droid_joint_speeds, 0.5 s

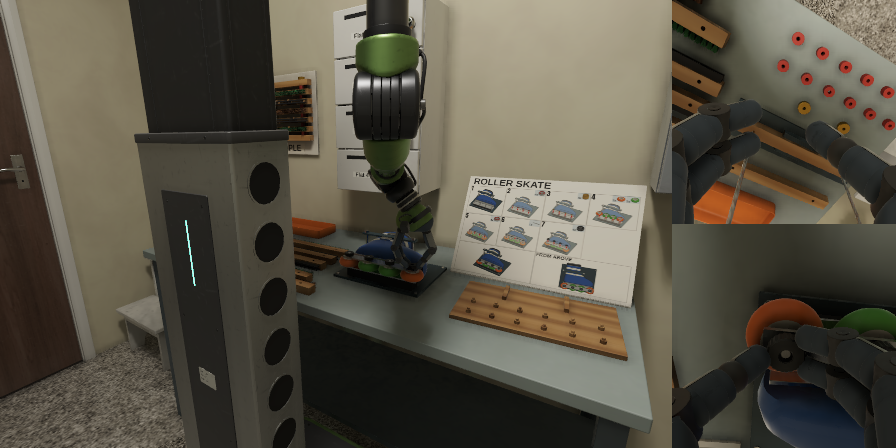R joints -27 -15 86 -38 -85 -66, 322 -173 85, 1 1 -100, -20 98 1, 16, tips 0 -17 145, 12 16 146, -12 15 146. L joints 52 -17 121 -35 -84 -121, 219 500 278, 0 0 -100, -40 92 0, 28, tips 0 23 146, 12 -22 146, -12 -22 146. Torso joints 823. Base. Camera -499 -523 426, 79 56 -26, 58 -82 -3

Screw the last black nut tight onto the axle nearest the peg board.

[0.41, 0.23, -0.21, 0.97, -0.69, 1.65, 0.99, 0.000, 0.000, 0.000, 0.000, 0.000, 0.000, 0.000, 0.000, 0.000, 0.00, 0.00, 0.00, 0.00, 0.00, 0.00, 0.78, 0.000, 0.000, 0.000, 0.000, 0.000, 0.000, 0.000, 0.000, 0.000, 0.000, 0.000, 0.000, 0.000]
